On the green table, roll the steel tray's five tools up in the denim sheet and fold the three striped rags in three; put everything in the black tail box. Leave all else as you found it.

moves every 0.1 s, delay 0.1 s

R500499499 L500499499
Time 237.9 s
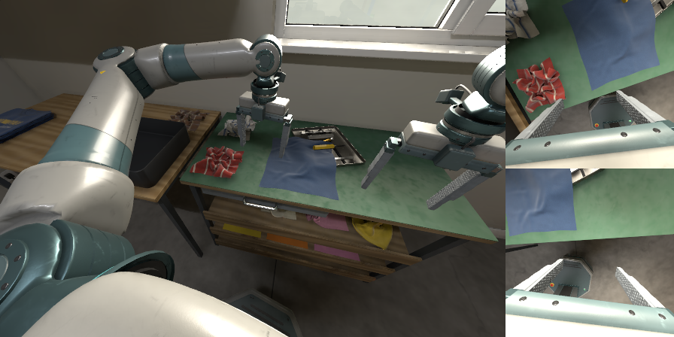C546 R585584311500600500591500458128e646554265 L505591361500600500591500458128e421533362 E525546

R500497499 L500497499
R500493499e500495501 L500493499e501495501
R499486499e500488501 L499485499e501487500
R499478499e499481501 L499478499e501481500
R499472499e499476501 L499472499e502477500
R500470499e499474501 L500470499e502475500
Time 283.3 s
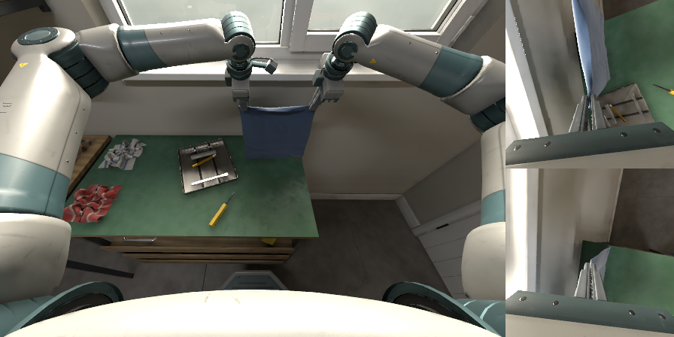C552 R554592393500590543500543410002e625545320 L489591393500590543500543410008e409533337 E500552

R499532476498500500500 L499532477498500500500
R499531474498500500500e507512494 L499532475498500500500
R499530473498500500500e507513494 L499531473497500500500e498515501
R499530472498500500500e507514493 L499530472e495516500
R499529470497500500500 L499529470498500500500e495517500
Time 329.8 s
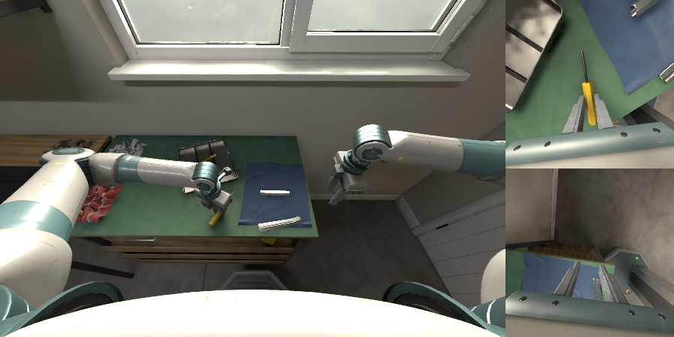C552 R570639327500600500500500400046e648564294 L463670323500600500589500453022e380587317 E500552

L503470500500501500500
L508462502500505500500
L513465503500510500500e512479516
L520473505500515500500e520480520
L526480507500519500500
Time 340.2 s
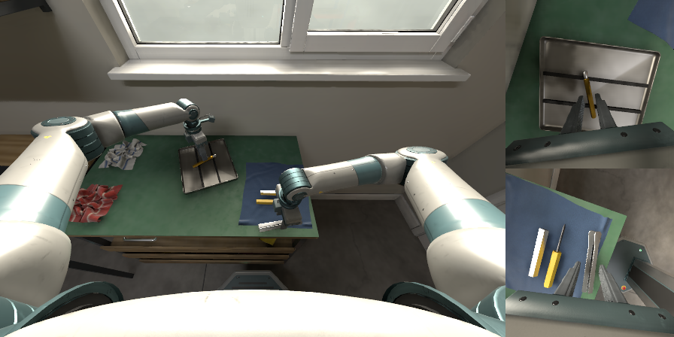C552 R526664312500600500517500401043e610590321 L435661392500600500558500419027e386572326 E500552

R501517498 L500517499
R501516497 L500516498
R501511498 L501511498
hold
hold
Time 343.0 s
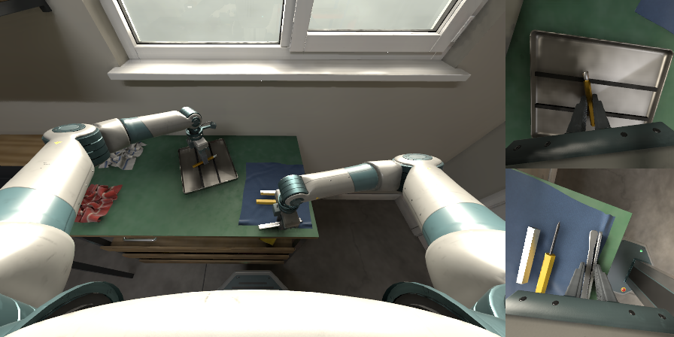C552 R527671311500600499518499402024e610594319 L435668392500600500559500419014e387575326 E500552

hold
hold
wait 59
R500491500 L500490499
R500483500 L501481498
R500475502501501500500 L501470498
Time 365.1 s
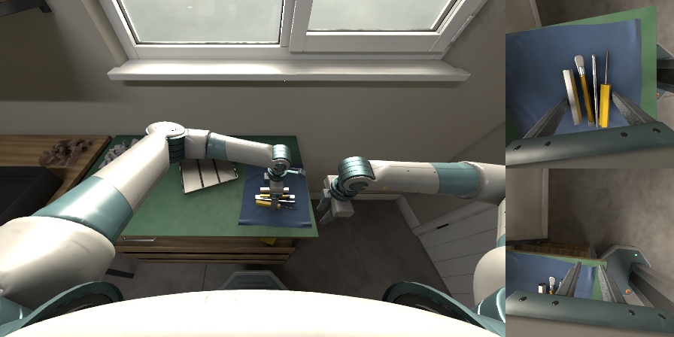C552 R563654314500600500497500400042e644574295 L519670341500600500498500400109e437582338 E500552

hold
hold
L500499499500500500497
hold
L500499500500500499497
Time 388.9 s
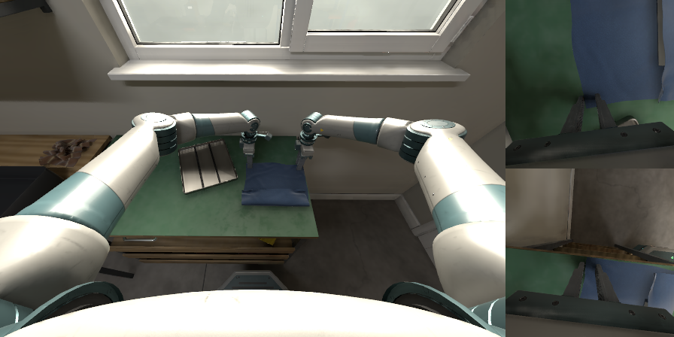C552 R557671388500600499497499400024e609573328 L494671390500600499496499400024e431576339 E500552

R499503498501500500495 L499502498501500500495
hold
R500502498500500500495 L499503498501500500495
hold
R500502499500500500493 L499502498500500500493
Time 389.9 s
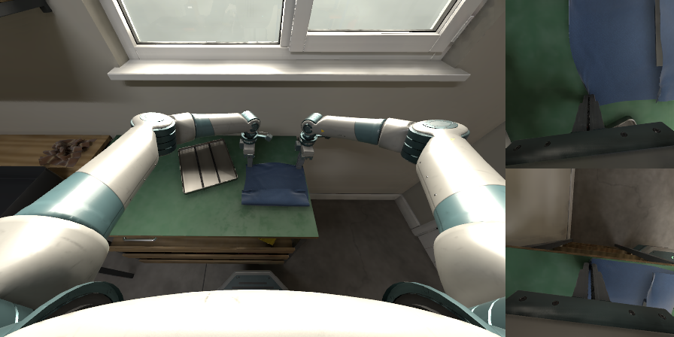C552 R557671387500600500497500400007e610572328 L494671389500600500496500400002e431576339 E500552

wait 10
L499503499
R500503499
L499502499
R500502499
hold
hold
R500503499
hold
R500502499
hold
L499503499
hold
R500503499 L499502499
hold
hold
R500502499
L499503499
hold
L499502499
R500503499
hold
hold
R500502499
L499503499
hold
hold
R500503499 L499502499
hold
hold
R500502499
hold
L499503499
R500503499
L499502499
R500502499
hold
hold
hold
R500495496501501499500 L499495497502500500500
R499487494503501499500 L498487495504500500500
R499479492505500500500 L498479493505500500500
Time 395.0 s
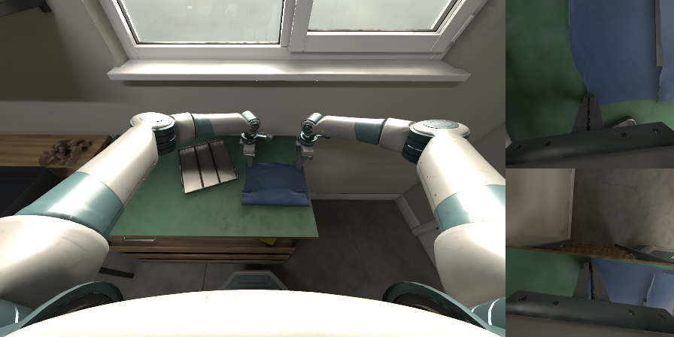C552 R556670386501600501496501400004e611571326 L494670388500600501496501400002e429575338 E500552

R499474491505500500495 L498474492505500500500
R499473491505500500500 L499473491505500500500
R499475493505500500500 L499475492505500500500
R499483495 L499483494
R499490497 L498491496
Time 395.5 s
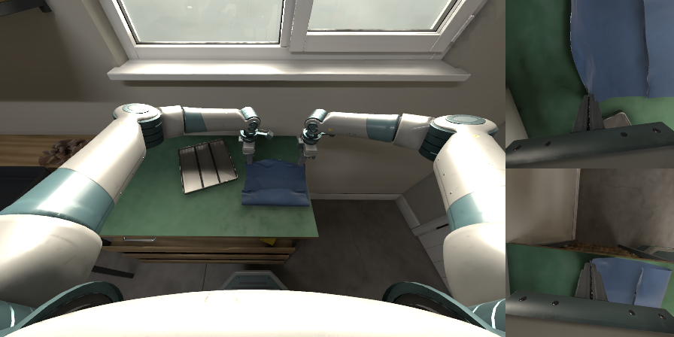C552 R556660383500600508496508400002e617566324 L494660386500600509496509400002e422569339 E500552

L499496498
hold
hold
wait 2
R499493495 L499492495
R499486491 L498485491501499500500
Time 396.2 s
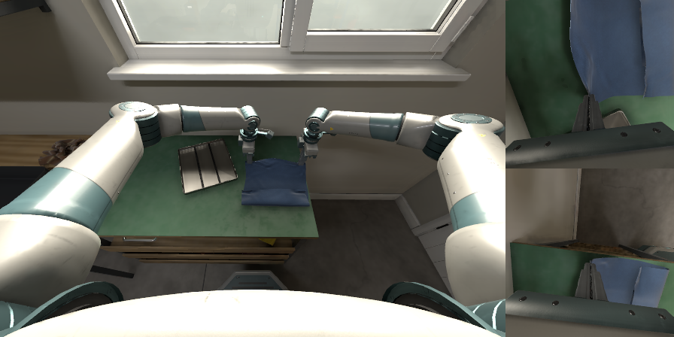C552 R556659383500600508496508400002e617566324 L494659385500600509496509400002e422569339 E500552

R498477485 L498475485e491485501
R498472480 L497469479e488480501
R497470476500499500500 L497467474
R497470474 L497468472499499500500
R497474472 L497471470
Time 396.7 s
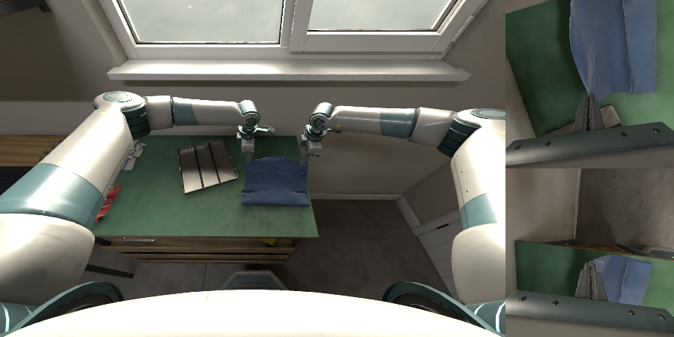C552 R556650376500600509497509400002e622561322 L493649378500599510497510401002e417562340 E500552

R497476471 L497474469
R498479468 L497477466
R498481466499499500500e509489493 L497479464
R497483464 L497482461499500500500
R497485462 L497484459
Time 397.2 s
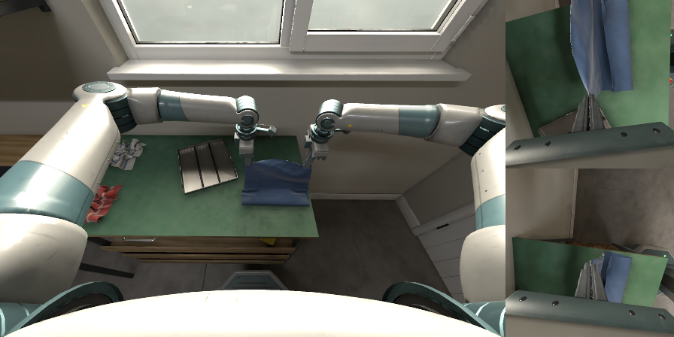C552 R555641364500600509498509400002e627556318 L493639365500600509498509400002e412556339 E500552

R497488460498500500500 L497487458498500500500e491493498
R498491460 L497491458e492495498
R497496460 L497497458498500500500e496497499
R498502460 L497502457
R498508460498500499500 L497508457
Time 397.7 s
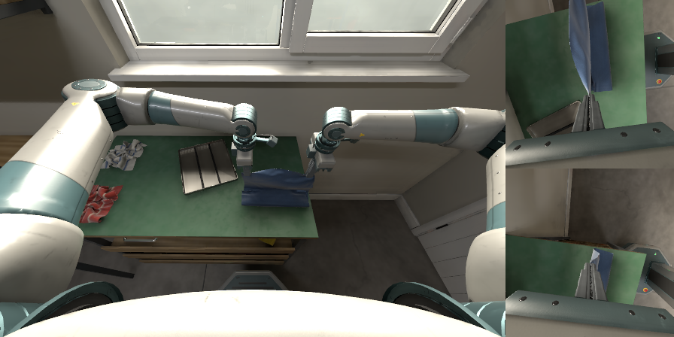C552 R554638347500600508498508400002e633555313 L492636347500600508498508400002e408554338 E500552

R498510461 L498511457
R497514462 L498516458498500500500
R497517463499500500500 L498519461
R497519467e503512496 L498521465500500500500
R498521470501500500500 L498524468
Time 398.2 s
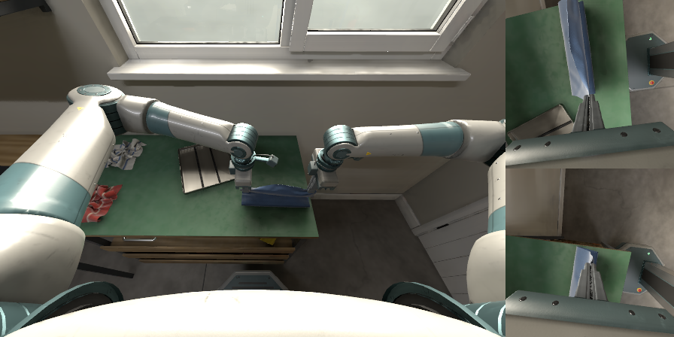C552 R554643333501600506498506400002e634558311 L491641333500600506498506400002e408557338 E500552

R498524473503500500500 L498527471503500500500
R498528475504500500500 L497532474504500500500
R498531479505500500500 L498535478505500500500
R498533482506500500500 L498537482506500500500
R498532488507500500500 L499534487507500500500
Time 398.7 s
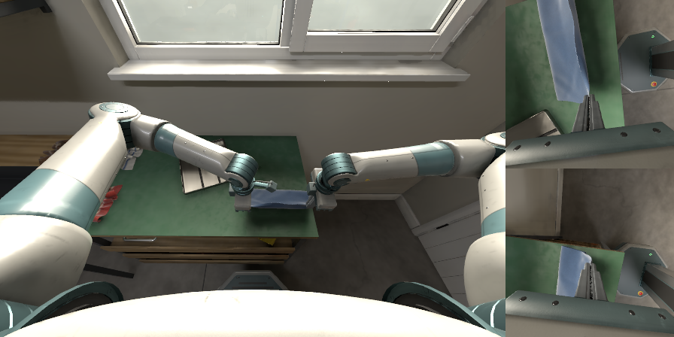C552 R553656323501599512498512401002e635568309 L491656321500599512498512401002e412571337 E500552

R498529492507500500500 L499530492507500499500
R498523496507500500500 L499524495507500499500
R499517498506500500500e499514497 L499518497506500500500
R499510499e499509498 L499510499
R499505499e500503500 L499505499502500500500
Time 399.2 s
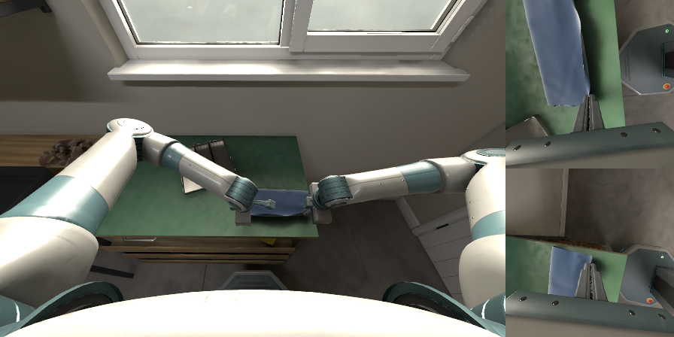C552 R553665321501598519498519402002e634576307 L491665320500598520498520402002e414578336 E500552

hold
R499500499501500500500
hold
hold
hold
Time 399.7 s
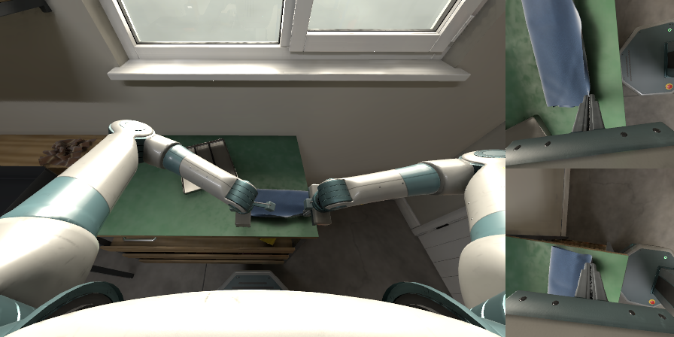C552 R553666321500598521498521402002e634577307 L491666320500598521498521402002e414580336 E500552

R500499499
hold
L499500500
R500499500
hold
hold
R500499499
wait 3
R499501499502500500500 L499501499503500500500
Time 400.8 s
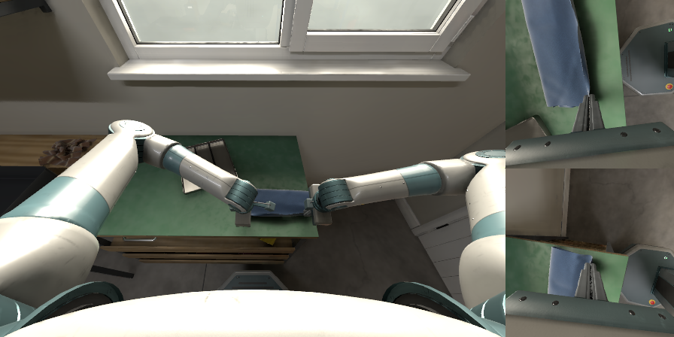C552 R553666321500598521498521402002e635577307 L491666320500598521498521402002e414580336 E500552

R499503499504500500500 L499503499505500500500
R499505499506500500500 L499504499506500500500e506504500
R499506498506499500500 L499505499506500500500
R499504498505499500500
hold
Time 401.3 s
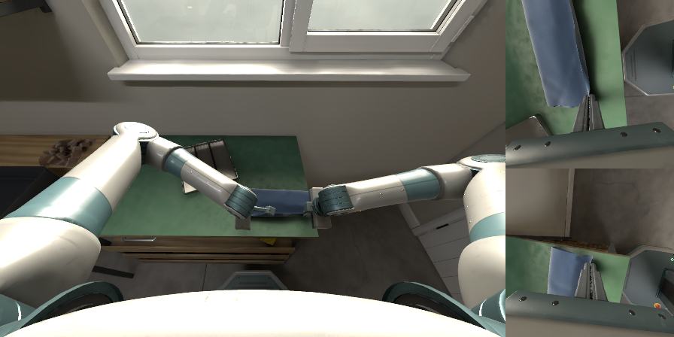C552 R553668321500596527498527404002e635580305 L491668320500596527498527404002e416582335 E500552

R499500499
hold
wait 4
R499499499500500500534 L499499499500500500534
hold
hold
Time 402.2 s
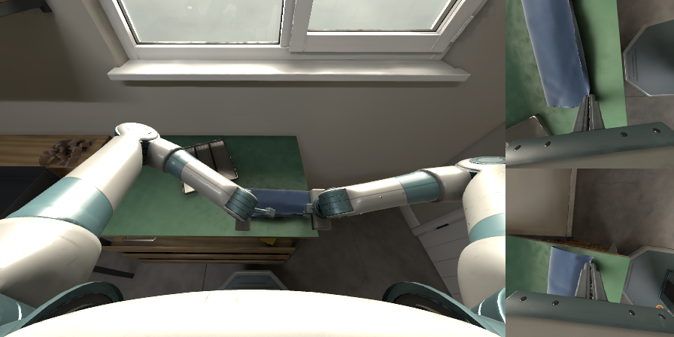C552 R553668321500596528499528404020e635580305 L491668320500596528498528404026e416582335 E500552

hold
hold
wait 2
R500491494496501500503 L499492493498500500503
R501482489492501500506 L499483488495500500516
R505472489489501500500 L501473489492500500500
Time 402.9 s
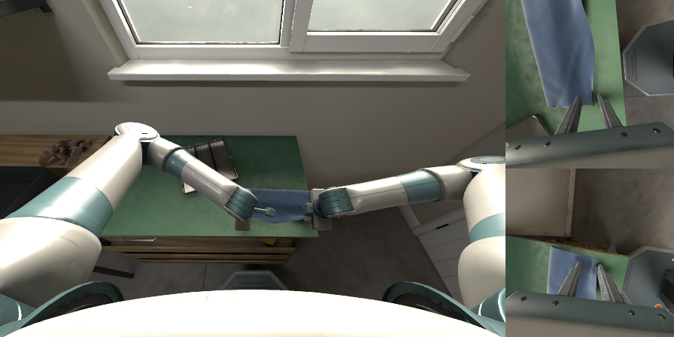C552 R553667320500597526498526403042e635580305 L491667319500596527498527404051e416582335 E500552

R510466492486500500500 L504466495490500500517
R521464499485500500500e518457492 L512463506490500501500
R530465506486500500504 L520464515489500500514
R536470510488500500500 L527471522490500500500
R536476513490500500500 L530479525491500500509
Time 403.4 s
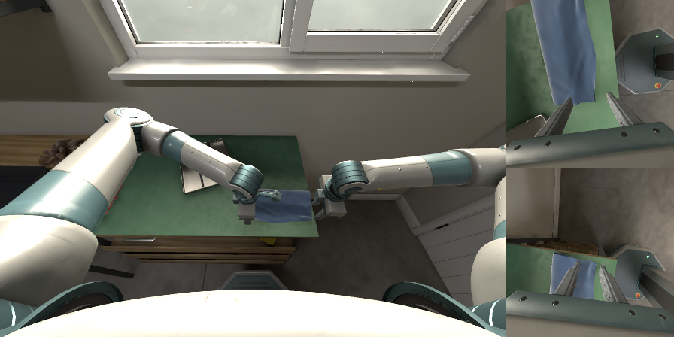C552 R561654320500600508498508400046e641566303 L495654320500599513498513401083e417572338 E500552

R534481515493500500500 L532489525493500500500
R531485517 L533494526495500500509
R528489518 L535499527496500499500
R527491520 L537500527497500499506
R523493520 L536501525497500499500
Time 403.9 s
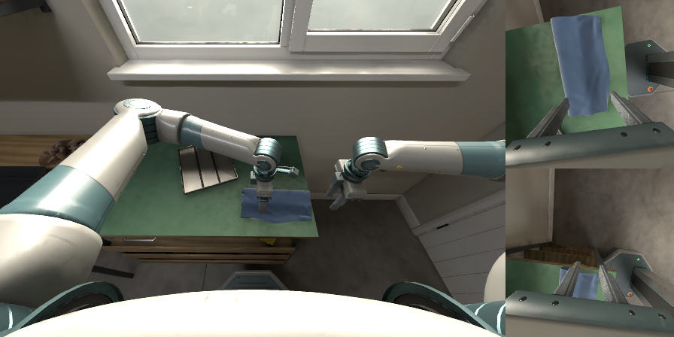C552 R574647327500600500498500400046e648558293 L508650331499600504498504400107e425567340 E500552

R520495519 L533501523498500499503
R515497515 L527502519498500500500e527500501
R511498512 L521502514
R506498507 L513500509
hold
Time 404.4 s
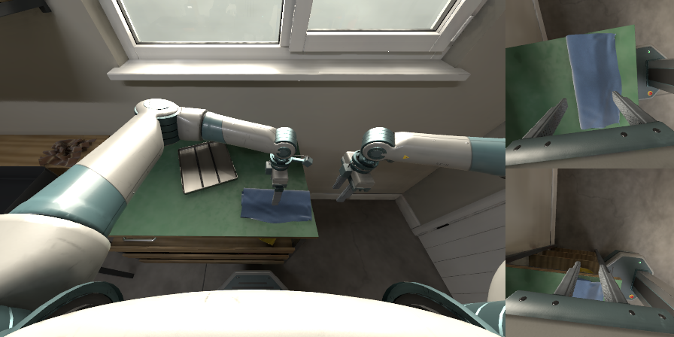C552 R582646334500600500498500400046e650556290 L520651340499600500498500400110e437568341 E500552

L501499501
hold
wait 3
R498499499
hold
hold
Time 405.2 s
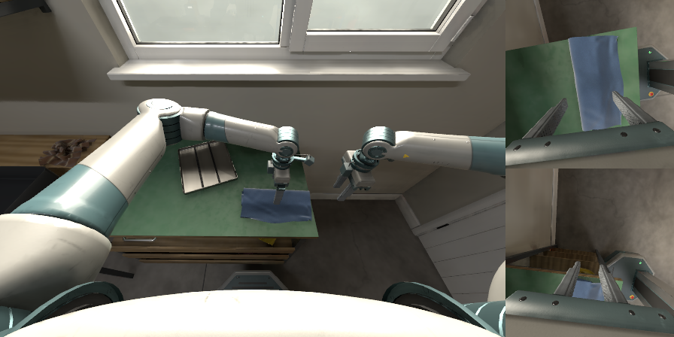C552 R582646334500600500498500400046e651556290 L521651341499600500498500400110e438568341 E500552

hold
hold
L499503499500501499497
L500508499
L500515499500501499495
L500519500500501500491
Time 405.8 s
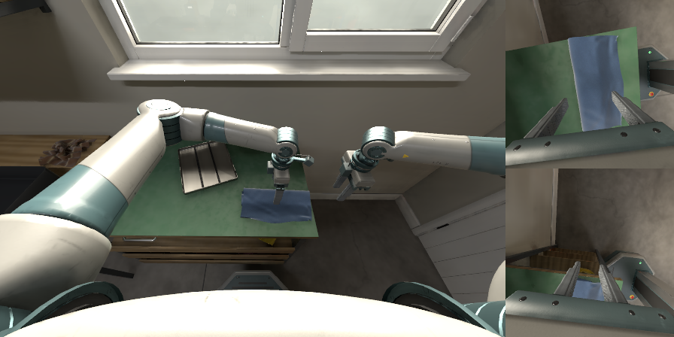C552 R582646334500600500498500400046e650556290 L521652341500600500497500400107e438568341 E500552

L500522500500501500500
L500523500
L500523499
L499523499
L499522499
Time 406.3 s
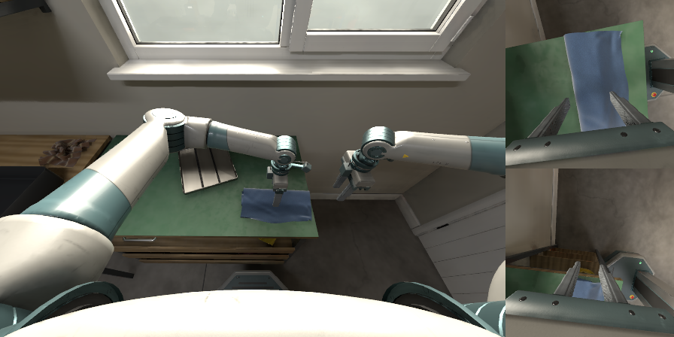C552 R582646334500600500498500400046e650556290 L522662341500600500496500400098e439575339 E500552

L499519499
L499514500
L499510499
L499506499
hold
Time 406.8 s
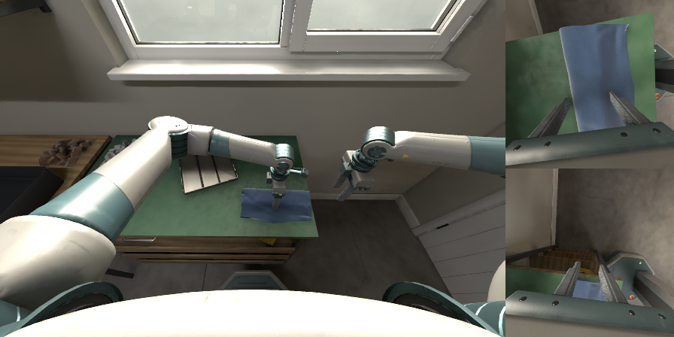C552 R582646334500600500498500400046e650556290 L522669341500600500496500400098e440579339 E500552

hold
hold
hold
hold
L499499499500500500496
hold
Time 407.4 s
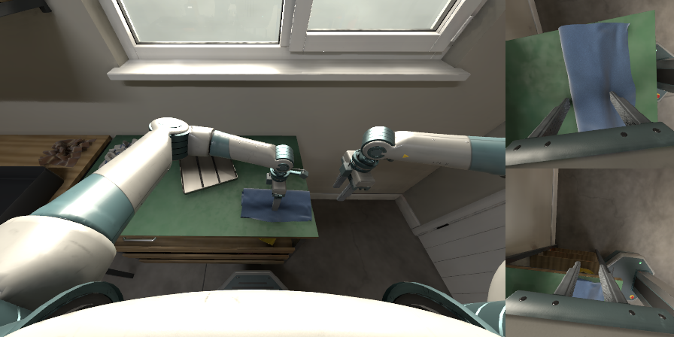C552 R582646334500600500498500400046e650556290 L522670341500600500496500400096e440580338 E500552

hold
hold
L499499499500500500496
hold
L499499499500500500496
hold
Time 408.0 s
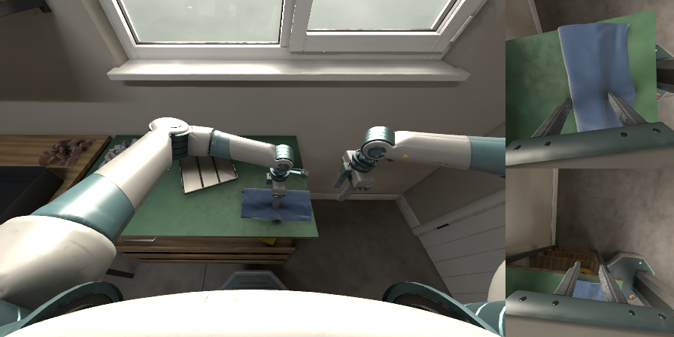C552 R582646334500600500498500400046e650556290 L522670341500600500496500400086e440580338 E500552

L499499499500500499496
hold
L499499499500500500497
L499499499
hold
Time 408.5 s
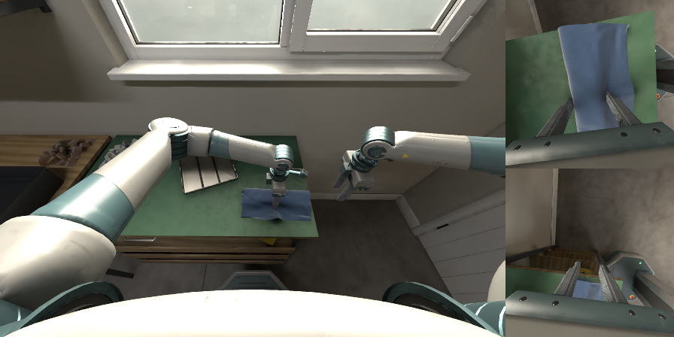C552 R582646334500600500498500400046e650556290 L522670341500600500496500400079e439580338 E500552

hold
L499499499501500500496
hold
L499499499500500499497
hold
